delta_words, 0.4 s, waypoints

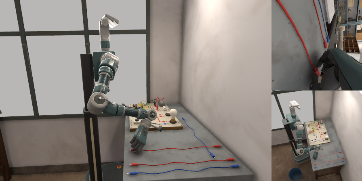R -26 520 784, -61 79 -3, 6 1 -100, 10, tips 18 29 107, 18 65 108, 7 43 74, -10 40 66, -22 39 60. Base. Camera 1323, 0 22 98, 100 2 0

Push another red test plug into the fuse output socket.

R left 1 down 7 away 1 tipaway 0 open 1t501500500i500500500m500500500r500500500l500500500 B500500499
